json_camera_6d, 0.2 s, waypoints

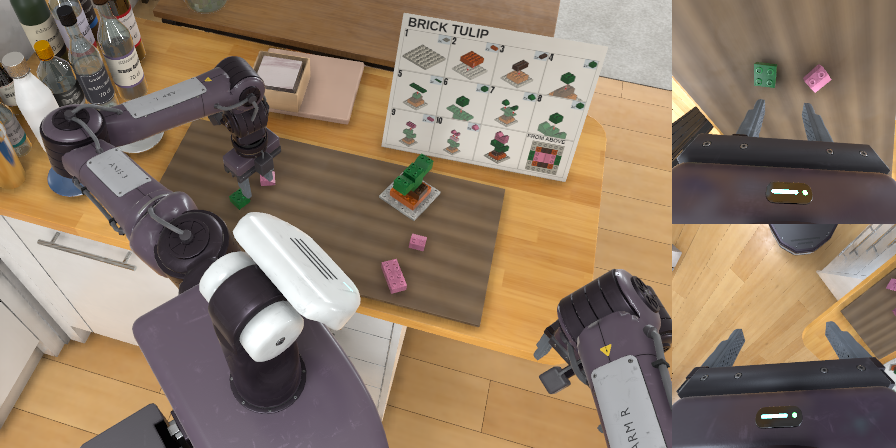R 320 218 873, 0 54 84, -56 -70 45, 110. L -164 -85 1358, 0 54 84, 69 -61 39, 50. Base. Camera 1176, 0 -54 -84
{"right": {"position": [0.320, 0.218, 0.873], "rotation": [-0.829, 0.468, -0.305, -0.559, -0.699, 0.447], "gripper": 0.110}, "left": {"position": [-0.164, -0.085, 1.358], "rotation": [-0.722, -0.581, 0.375, 0.691, -0.608, 0.391], "gripper": 0.050}, "base": [0.000, 0.000, 0.000]}

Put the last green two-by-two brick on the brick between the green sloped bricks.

{"right": {"position": [0.321, 0.219, 0.873], "rotation": [-0.829, 0.469, -0.304, -0.559, -0.699, 0.446], "gripper": 0.110}, "left": {"position": [-0.207, -0.082, 1.360], "rotation": [-0.718, -0.585, 0.377, 0.696, -0.603, 0.390], "gripper": 0.050}, "base": [0.000, 0.000, 0.000]}
